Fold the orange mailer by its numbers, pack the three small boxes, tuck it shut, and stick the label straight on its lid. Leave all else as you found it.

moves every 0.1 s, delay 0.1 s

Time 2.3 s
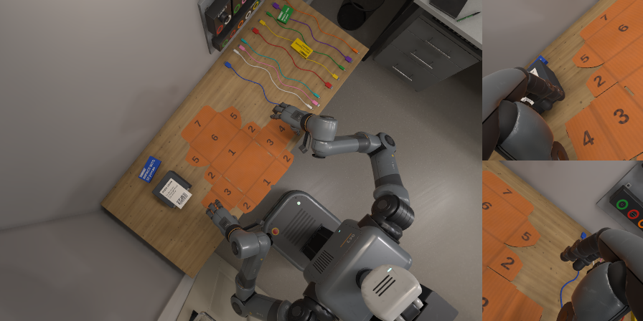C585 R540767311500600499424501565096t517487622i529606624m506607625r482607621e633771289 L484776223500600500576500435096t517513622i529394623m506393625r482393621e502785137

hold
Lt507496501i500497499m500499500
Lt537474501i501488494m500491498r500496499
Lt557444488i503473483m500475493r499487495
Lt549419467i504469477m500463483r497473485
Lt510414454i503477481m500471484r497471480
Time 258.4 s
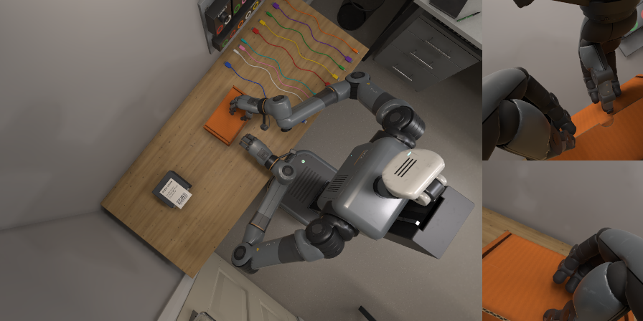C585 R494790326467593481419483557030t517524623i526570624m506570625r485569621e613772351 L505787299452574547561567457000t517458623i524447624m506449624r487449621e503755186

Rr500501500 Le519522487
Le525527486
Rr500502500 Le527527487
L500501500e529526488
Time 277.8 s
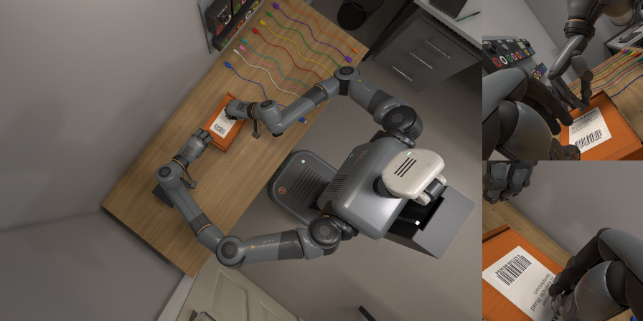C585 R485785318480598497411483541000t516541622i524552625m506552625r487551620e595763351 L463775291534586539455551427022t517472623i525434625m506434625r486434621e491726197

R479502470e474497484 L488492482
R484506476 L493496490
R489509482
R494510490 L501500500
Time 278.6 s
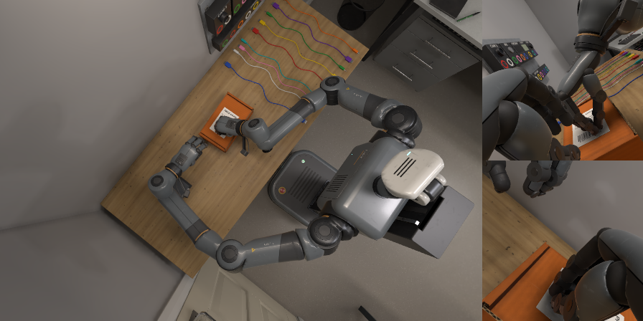C585 R477791307480598498411482541000t516541622i524552625m506551624r487551620e586764343 L459772286535585539455551427022t517472623i525434625m506434625r486434621e491725195

hold
Rt501502500i500498499
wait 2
Rt501508498i500495499m500498500
Rt503520492i499488495m500494498
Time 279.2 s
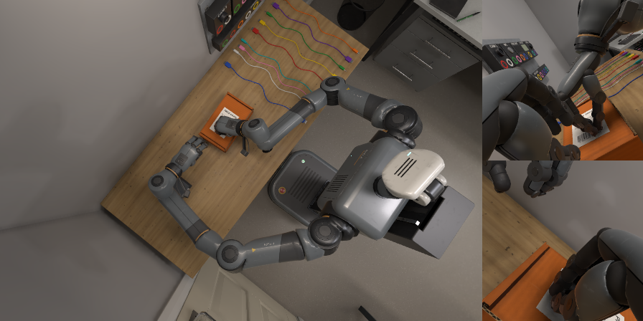C585 R477791307480598498411482541000t516542622i524552625m506551624r487551620e586764343 L459772286535585539455551427022t517472623i525434625m506434625r486434621e491725195

Rt505531485i498481491m500491496 L499500500
Rt506531484i498481490m500490495 L498500500
hold
Rt506528485m500490495
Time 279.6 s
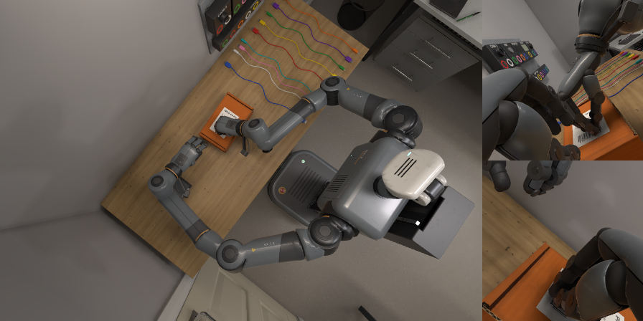C585 R477791307480598498411482541000t515547621i524552625m506551624r487551620e586764343 L459772286535585539455551427022t517472623i525434625m506434625r486434621e491725195

hold
Rt506527485
R501499500t505522488i499485493m500494497r500503501 L500498498t500506500i501494500m500494500r499494500
R501487501t502500497i500505500m500509501r499513502 L501495496t500512500i501488500m500488500r499489500
R504474505t500475502i502519501m500523501r498523501 L502492494t500513500i501488500m500487500r499488500
R511467511t499466502i502524501m500527501r498524500e504489513 L504491494i501492500m500492500
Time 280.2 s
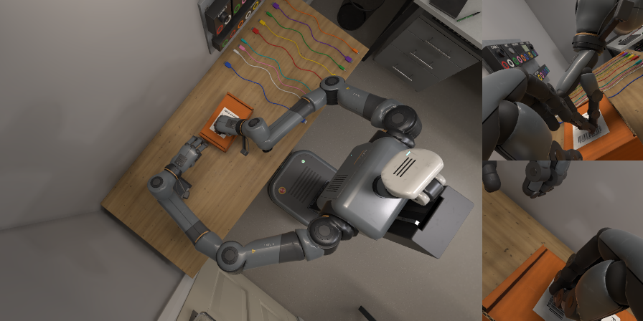C585 R477785307480598498410483541001t516542621i525559625m506561625r486564622e586763344 L459771284535585539455551427043t517482623i526424625m506423625r485424621e491724193

R519471519t500470502m500519500e512491519 L504491493
R525476526i501512499m500509499r499507499e521495521 L504491494
R529481531500500500500e528497521 L503491494r500499500
R531482532t501499500m500501500e531496521 L503492494
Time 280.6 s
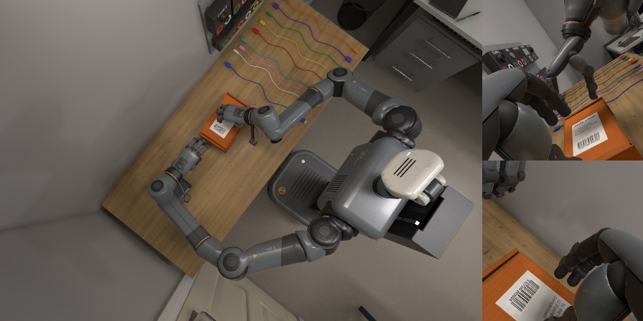C585 R487774318480598497411483541051t516513623i527580625m506580625r484580621e594760353 L461767282535585539455551427050t517486623i527420625m506420625r484420621e492721189

R531482532e532495520 L503492494
R531482532t501501501m500499500e532493518 L503491494
R531482532i500499500 L502491494
R531483531 L503492494
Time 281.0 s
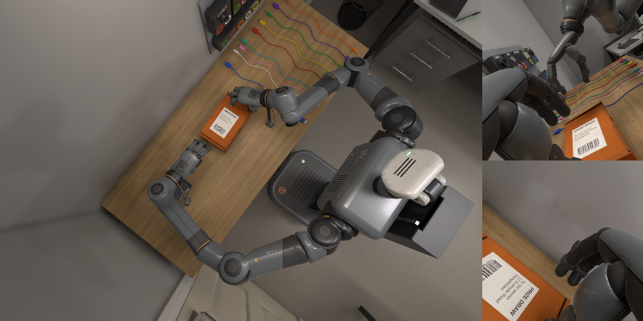C585 R499767330480598497411482541051t517513623i527581625m506580625r484580621e605759359 L462763279535586539455551427050t517487623i527420625m506420625r484420621e493720187

R524486524 L502493495
R511493511
R502499502
hold
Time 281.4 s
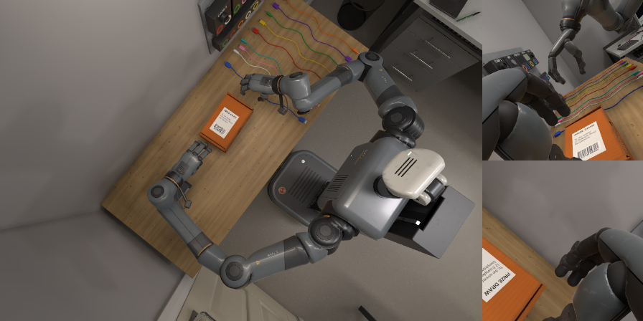C585 R507762338480598497411483541050t517513624i527580625m506580625r484580621e616756363 L462761278535586539455551427050t517487623i527420625m506420625r484420621e494718185

L500501500
hold
hold
hold
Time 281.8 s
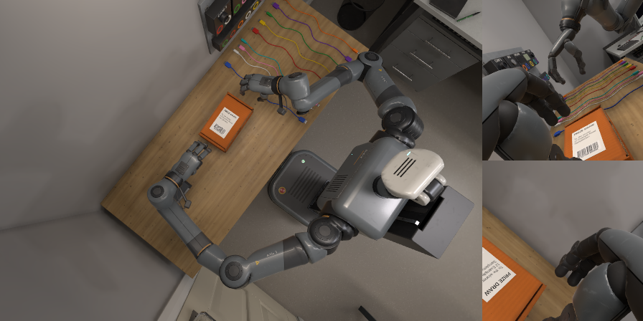C585 R507763338480598497411483541050t517514624i527580625m506580625r484580621e616756363 L463761278535585539455551427050t517487623i527420625m506420625r484420621e494718185

hold
hold
hold
hold
hold
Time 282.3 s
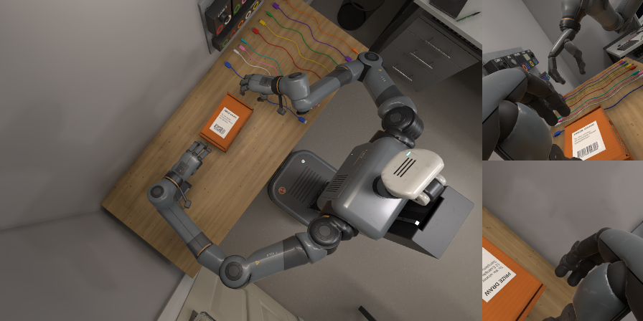C585 R507763338480598497411483541050t517514624i527580625m506580625r484580621e616756363 L462761278535585539455551427050t517487623i527420625m506420625r484420621e494718185

hold
hold
hold
hold
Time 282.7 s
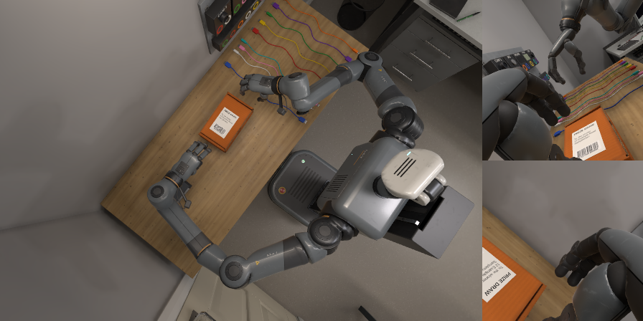C585 R507763338480598497411483541050t517514624i527580625m506580625r484580621e616756363 L462761278535585539455551427050t517487623i527420625m506420625r484420621e494718185

done
